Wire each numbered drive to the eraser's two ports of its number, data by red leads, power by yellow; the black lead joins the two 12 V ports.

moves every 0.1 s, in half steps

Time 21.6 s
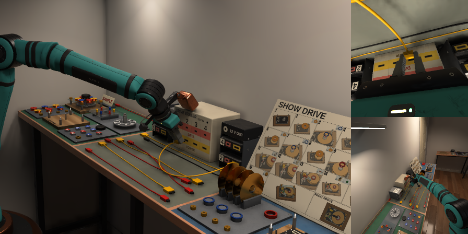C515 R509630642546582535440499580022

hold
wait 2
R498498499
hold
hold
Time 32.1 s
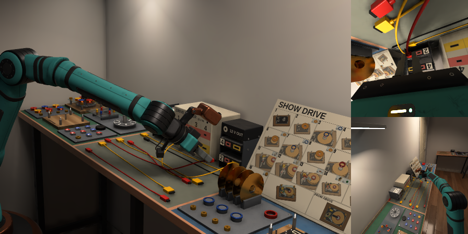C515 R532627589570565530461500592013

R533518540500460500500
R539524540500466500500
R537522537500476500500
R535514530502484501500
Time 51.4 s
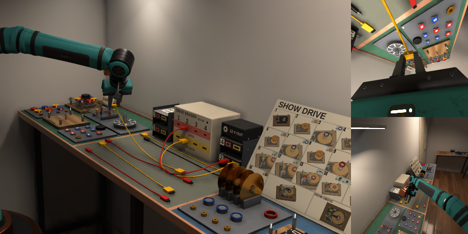C515 R441606687481582554406500467022

R454378568502526501500
R456376569502526501500
R456376569501526498500
R457376567501524498500
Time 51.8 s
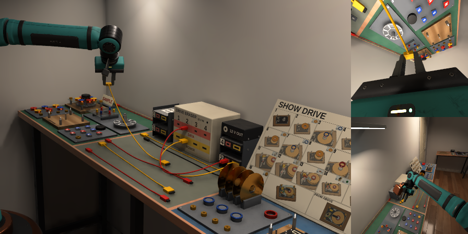C515 R434587699489582556402500482022

R457376565501526498500
R466382555502528501500
R499412518502534501500
R536456475502536501500
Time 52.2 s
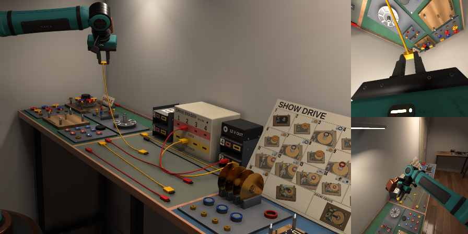C515 R429568708498582557400500497022

R570502434502536499500
R586534414501532498500
R591550405501528498500
R592556401498526499500
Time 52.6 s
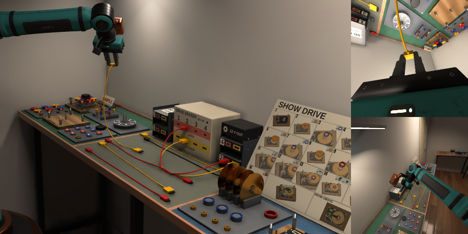C515 R442571696509582557401500516022

R592558399498526499500
R592560399498526499500
R590560400498526499500
R590560400499524498500
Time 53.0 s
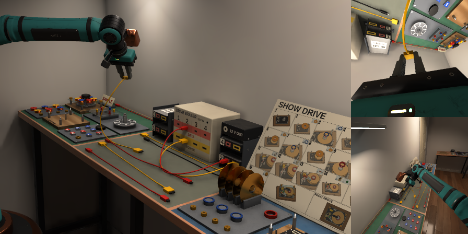C515 R457580680517582555405499531022

R590560400499524498500
R592562401499524498500
R589564402498526499500
R589566404498526499500
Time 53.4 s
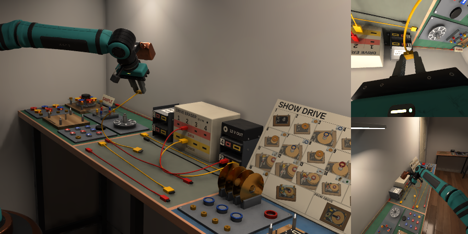C515 R472591664525582552410500543022

R587568404500526500500
R589570404501526498500
R587572404501526498500
R586572405498526499500
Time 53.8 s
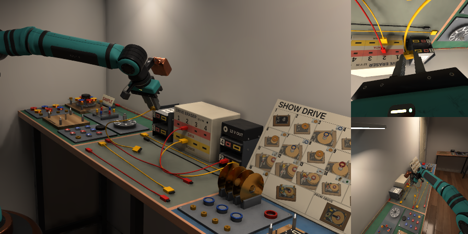C515 R487602648532581548417499556022

R586572405498526499500
R586570405498526499500
R586570405498526499500
R586570407499526498500
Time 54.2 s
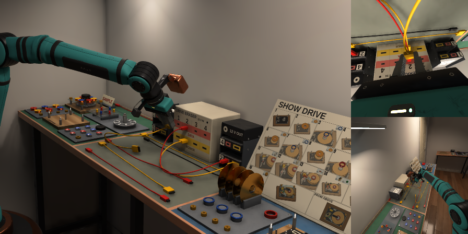C515 R501614632538582543426499568022

R586570412499526498500
R587566424501524498500
R583556454500520500500
R577544486500516500500
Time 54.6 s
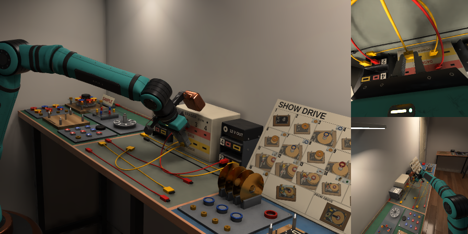C515 R515626619544582537436499577022

R561526513
R544512522
R526502518499502498500
hold
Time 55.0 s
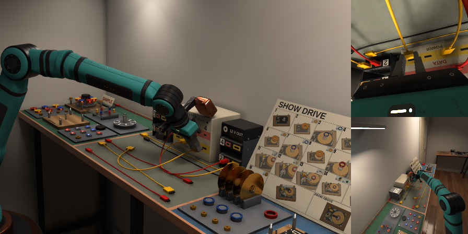C515 R524630621546582535440500580022

R501498502
hold
hold
R501498502
R506498508
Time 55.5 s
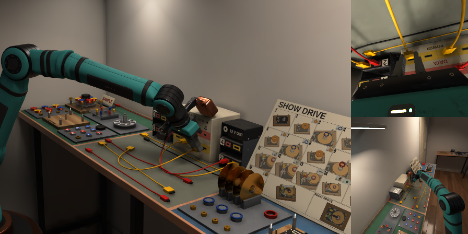C515 R525630621546582534440500580022

R510498509
R511496511
R512496509
R511496511
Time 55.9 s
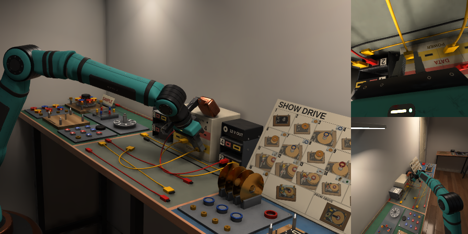C515 R527630623546582534440500580022

R513496514
R516498517
R520498518
R520500516
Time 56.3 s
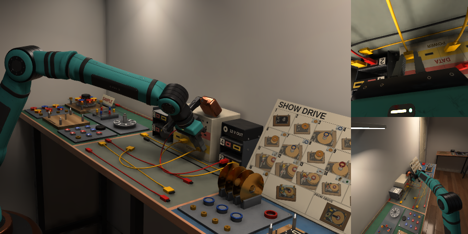C515 R528630624545583534440500580022

hold
hold
hold
R505500505
R496500499
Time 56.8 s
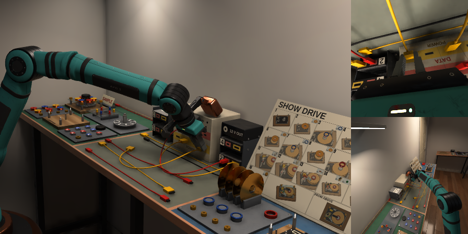C515 R528630624544583534440500580022

R494500498
R496500499502500499511
hold
hold
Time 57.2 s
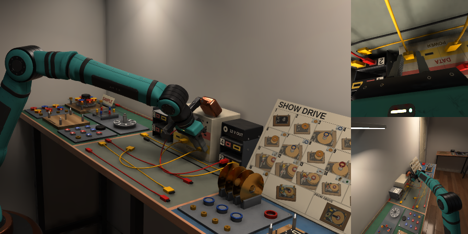C515 R529631624546582534440500580033

hold
hold
R498496501
hold
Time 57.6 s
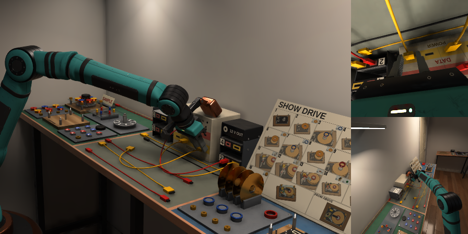C515 R528631624546582535440499580033

hold
R487480494
R474462489498496499507
R445438487498490501500
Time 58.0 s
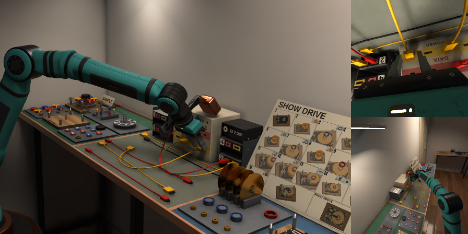C515 R526628623545582535439500579040

R418424490495484505500
R391422503492476508500
R373430517491472510500
R360450532489466511500
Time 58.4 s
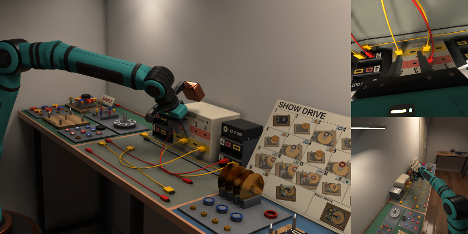C515 R509616624537585537429500571040

R356470541489466511500
R356500548487464511500
R359524553487464511500
R364546556487464511500
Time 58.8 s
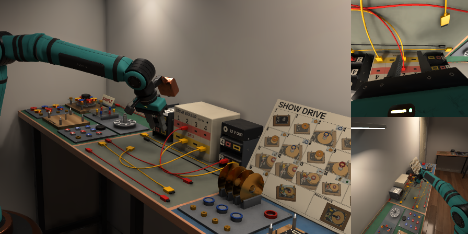C515 R487616632525590536417501555040

R372558558487466509500
R380564558487468509500
R390564555488470507500
R412554542490476506500
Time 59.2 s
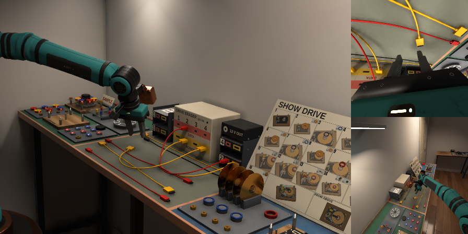C515 R468627642515593533408501540040

R434540530495484505500
R460522516497492503500
R479510507499496502500
hold
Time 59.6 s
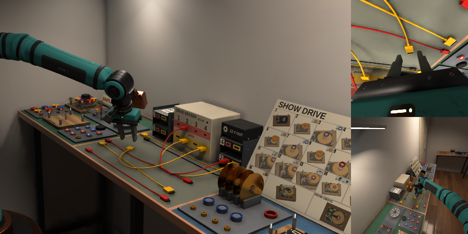C515 R461631645512594532406500535040

hold
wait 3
R499508504500504500500
R502520509500506500500
R505536514500508500500
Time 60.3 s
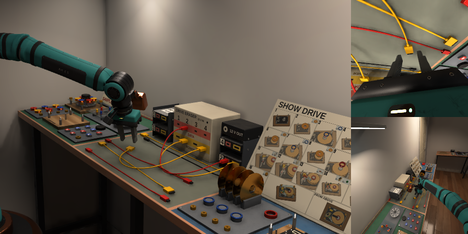C515 R462633646512594532407500536040

R504546516500508500500
R503544511
R500536506501504498500
R499522502
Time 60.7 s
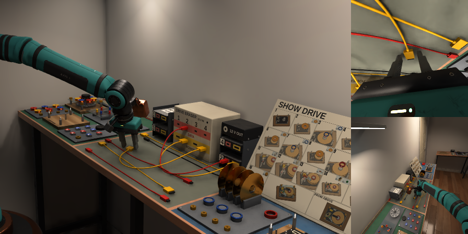C515 R462640648513594532408500539040

hold
hold
R496498499500500500460
hold
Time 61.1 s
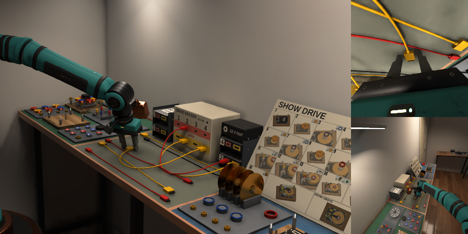C515 R463641648514594532408500539029

hold
hold
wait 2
R501480498500502500500
R505460491500504500500
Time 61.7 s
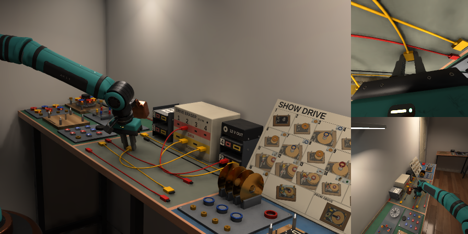C515 R463640647514594532408500540023

R521436468500510500500
R536424444500514500500
R555424420500516500500
R567432406500518500500
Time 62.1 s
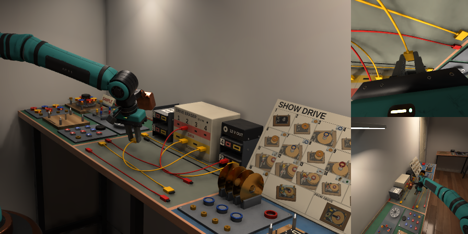C515 R469629638516594531411500546023

R576440398498518499500
R582448396498518499500
R591454396499518498500
R594462399501520498500
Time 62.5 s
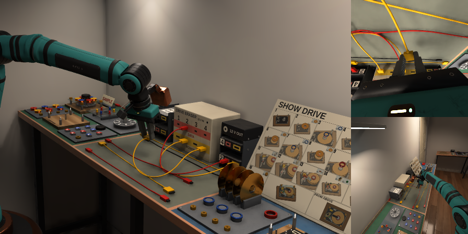C515 R483621621519594529417500555023

R601468403501520498500
R605476406500520500500
R611482412498520499500
R615486415498520499500
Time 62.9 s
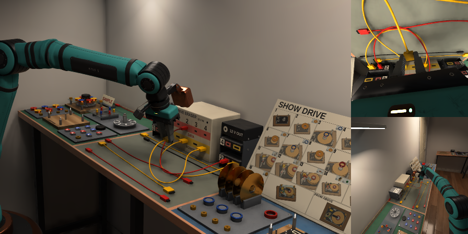C515 R500617606521594526424499565023

R617490420499518498500
R621492423501518498500
R623494430501518498500
R624494434501520498500
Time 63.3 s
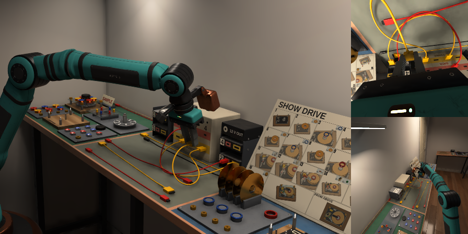C515 R521616593524594524431499572023

R624494443499518498500
R618496454499518498500
R607504480500514500500
R590510506500512500500
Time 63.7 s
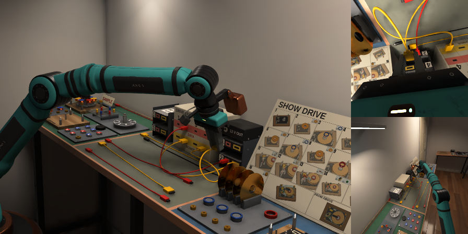C515 R540616586527594521438500579023

R568510523
R546504527
R524500517
R510498509
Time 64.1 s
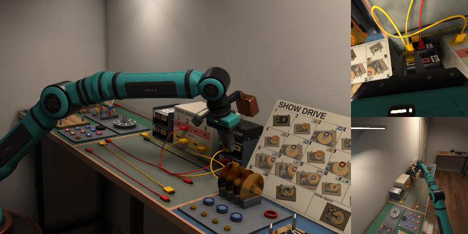C515 R548618589527594520440500580023

hold
hold
hold
hold
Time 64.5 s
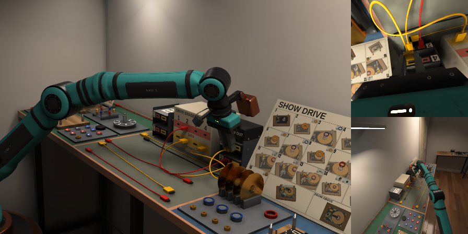C515 R548618590527594521440500580023

hold
hold
R501498502
R505498505
